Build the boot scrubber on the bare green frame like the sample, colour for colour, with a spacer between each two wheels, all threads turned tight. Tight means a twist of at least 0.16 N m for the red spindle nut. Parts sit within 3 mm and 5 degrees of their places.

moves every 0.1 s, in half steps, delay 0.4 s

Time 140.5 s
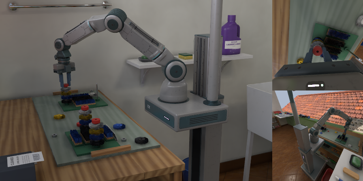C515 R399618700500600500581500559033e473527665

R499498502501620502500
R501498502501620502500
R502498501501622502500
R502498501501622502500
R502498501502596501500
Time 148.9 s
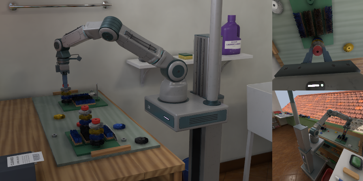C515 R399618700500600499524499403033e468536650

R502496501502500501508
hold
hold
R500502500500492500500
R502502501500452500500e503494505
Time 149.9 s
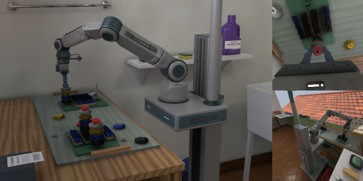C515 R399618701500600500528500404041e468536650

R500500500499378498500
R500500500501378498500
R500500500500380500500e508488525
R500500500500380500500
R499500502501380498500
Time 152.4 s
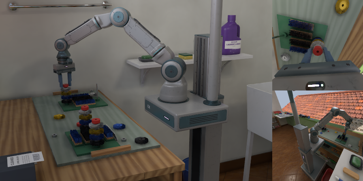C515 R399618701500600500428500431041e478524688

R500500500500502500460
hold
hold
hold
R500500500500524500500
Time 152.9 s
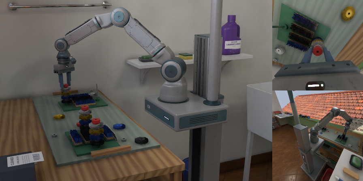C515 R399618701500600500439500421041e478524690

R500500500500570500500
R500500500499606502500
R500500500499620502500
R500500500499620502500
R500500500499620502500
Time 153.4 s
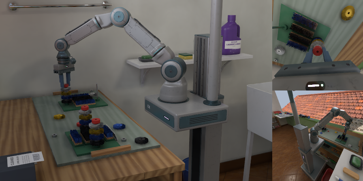C515 R399618701500600500434500425033e478524689

R500500500499620502500
R498500499499622502500
R498500499501622502500
R498500499501622502500
R498500499501620502500
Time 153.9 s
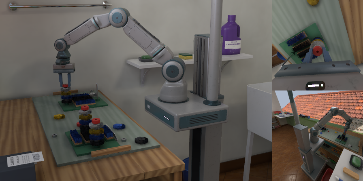C515 R399618701501600500401501512033e477524682

R498500501501620502500
R498500501501622502500
R498498501501622502500
R498498501501622502500e492508461
R498498501503620503500
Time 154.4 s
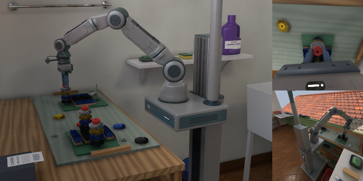C515 R399618700501600499461501592033e475525674

R498498501503620503500
R498498501501620502500
R499498502502622501500
R499498502502622501500
R499498502501622502500
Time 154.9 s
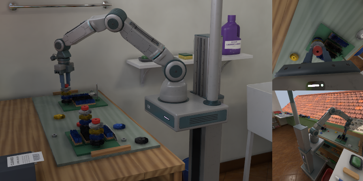C515 R399618700500600499560500580033e473527666

R499498502501622502500
R499498502501622502500
R501498502501620502500
R501498502501620502500
R501498502501622502500e489526466
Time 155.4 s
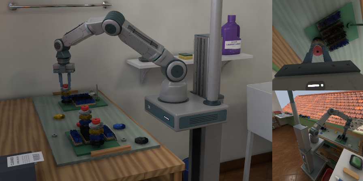C515 R399618700500600500599500488033e471530658

R502498501501596502500
R502498501502552501500
hold
hold
hold
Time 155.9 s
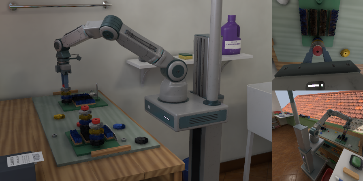C515 R399618700500600499539499408033e468535651

R502498501502500501510
R502498501502500501509
hold
hold
R500500500500474500500
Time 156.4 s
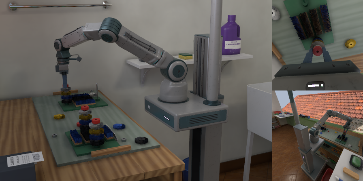C515 R399618700500600499517499401033e467537649

R500500500500432500500
R500500500501398498500
R499500502501384498500
R500500500499382498500
R500500500498382499500
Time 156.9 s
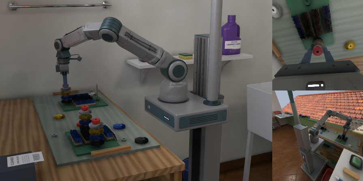C515 R399618700500600500528500404042e467536649

R500500500500382500500
R500498500500380500500
R502500501501380498500e508488525
R499500502501382498500
R500500500501382498500
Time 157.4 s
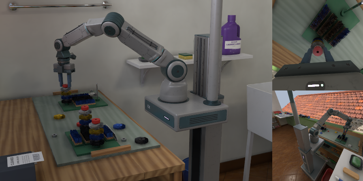C515 R399618701500600500592500461042e470531656

R500498500501382498500
R502500501501382498500
R500500500501382498500
R500500500500382500500
R499500502498382499500
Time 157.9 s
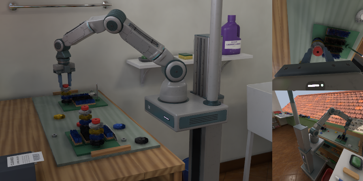C515 R399618700500600500574500567042e472528663

R500500500501382498500
R500500500501382498500
R501500498501382498500
R500500500500382500500
R498500499500382500500
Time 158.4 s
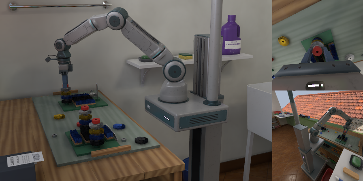C515 R399618701500600500482500598042e475525672

R500500500500382500500
R502500501501408498500
R500500500500450500500
hold
hold
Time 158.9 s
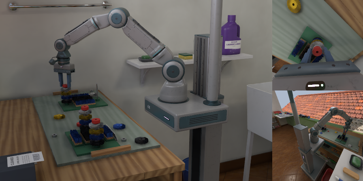C515 R399618700500600500406500535042e476524680

hold
R502500501500500500460
Re498500493
hold
hold
R500500500500508500500
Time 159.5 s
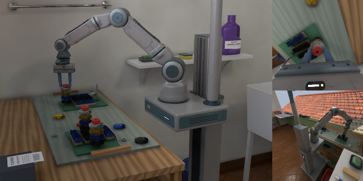C515 R399618701500600500400500504042e477524683

R500500500500546500500
R500500500500588500500
R500500500500614500500
R500500500500618500500
R498498499499618502500
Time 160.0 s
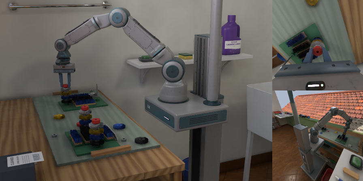C515 R399618701500600500400500505031e477524682

R498498501499618502500
R498498501499618502500
R498498501501618502500
R498498501501618502500
R498498501501618502500
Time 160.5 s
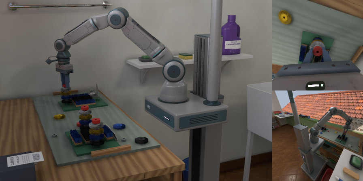C515 R399618700500600500433500574031e475524676

R498498501501618502500
R498498501501618502500
R499498502503618503500e490510460
R499498502503618503500
R499498502501618502500
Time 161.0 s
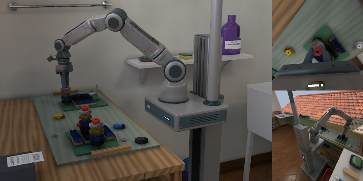C515 R399618700501600499538500592031e473526668

R499498502502618501500
R499498502502620501500
R499498502501620502500
R499498502501618502500
R501498502501610502500
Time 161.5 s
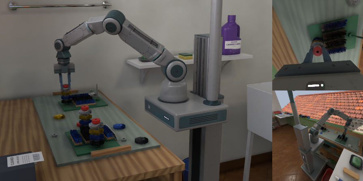C515 R399619700500600499599500516031e471529660

R501498502502574501500
R501498502502534501500
R500498500
hold
hold
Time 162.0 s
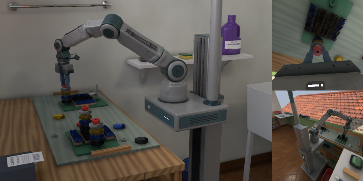C515 R399619700500600499567499425031e469533653

R498498499500502500512
hold
R500498500
hold
hold
hold
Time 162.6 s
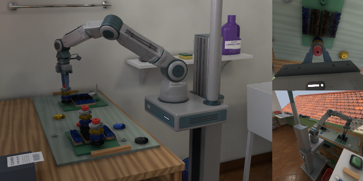C515 R399619701500600500556500417036e468534652

R506476493
R515454481500498500503
R540456453499486502500e545456463
R562480426500472500509e562446446
R575498408500456500500
R577504407500446500510
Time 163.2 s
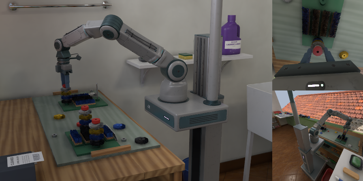C515 R399617700501600500555499417044e469533652

R579508409501440498500
R577508407501436498508
R576510405501434498500
R577510407500432500500
R577512407500430500500
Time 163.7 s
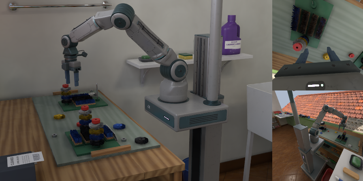C515 R413612683499600500576500435066e485520642

R575510407501428498500
R575512406501426498500
R575512406501424498500
R577514407499424498500
R577512407499424498500
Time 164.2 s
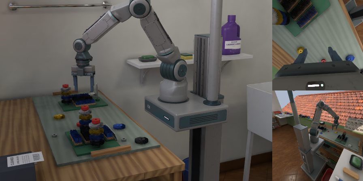C515 R433615659499600500599501487074e504507639

R577514407500426500500
R578514405500426500500
R578514405500426500500
R575516406501426498500
R577516407499428498500
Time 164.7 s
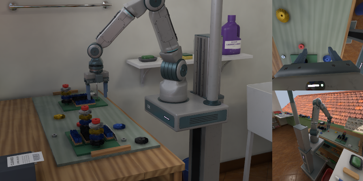C515 R452618636500600500586500551074e518501641

R577516407499428498500
R577516407500430500500
R577518407500432500500
R577522407500436500500
R577524409500440500500
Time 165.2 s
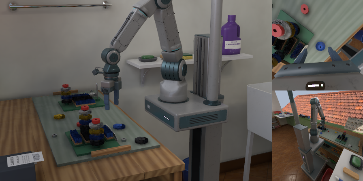C515 R471622612500600500538500593074e525500640

R575528408498444499500e514520448
R572530412499448498500
R556536432501468498500
R537538456500488500500
R516528478
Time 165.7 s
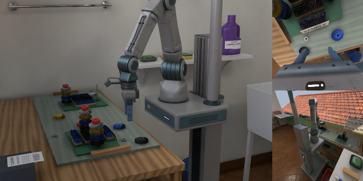C515 R490627589499600501481499598074e529502632

R504516493498500499500
hold
R498502501
hold
hold
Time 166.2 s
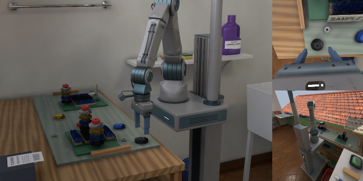C515 R502635574500600500458499591074e531507620

hold
R499520502
R499540502
R500548500
R500540500
R500522500
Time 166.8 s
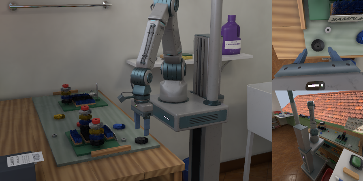C515 R501636573500600500458500591074e530508619

hold
hold
R500500500500500500460
R500500500500500500460
R500500500500500500460
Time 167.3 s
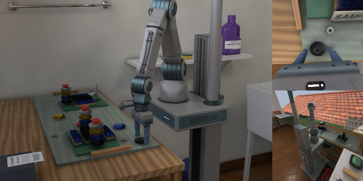C515 R501645574500600500458500591074e527512613

R499500502500500500490
R499500502500500500490
R500500500500500500490
hold
hold
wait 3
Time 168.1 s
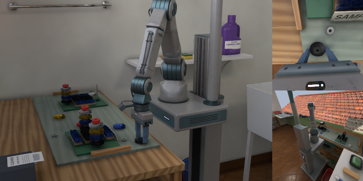C515 R501645574500600500458500591057e527512613

R491482516
R482466536
R468456566500502500500
R458462586500504500500
R450468598500506500500
R449470602500506500500
R449472602502506501500
R449472602502506501500
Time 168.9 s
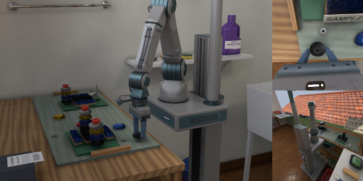C515 R498639580500600500458500591057e527508620

R449474602502506501500
R451474603500506500500
R451476603502506501500
R449476602502506501500
R447476602502508501500
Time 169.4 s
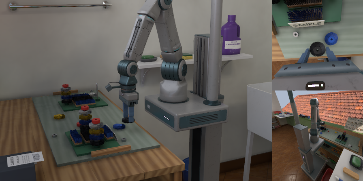C515 R486632605500600500463500593057e524501637

R449476602500508500500
R449476602500508500500
R449478602502506501500
R449478602502506501500
R451478603502506499500
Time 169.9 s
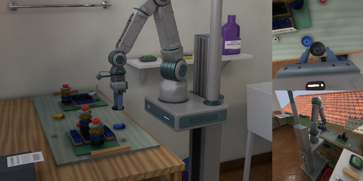C515 R474626631500600500468500595057e524497651

R451478605502508501500
R449478604502508501500
R449478602500508500500
R449478602500506500500e462512508
R451480603502506501500
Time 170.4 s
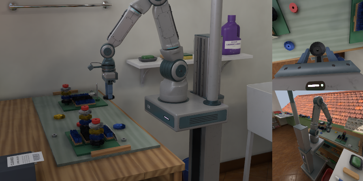C515 R462620656500600499473501596057e521497658

R449480602502506501500
R451482603502506501500
R449484604500506500500
R451486603500506500500
R453488597
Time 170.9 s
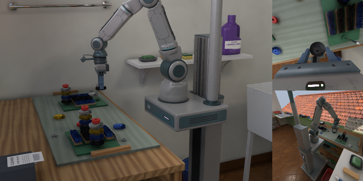C515 R449615682500600500479500598057e513499661

R461498581
R472506559
R483512531
R491510510502502501500
R496506499
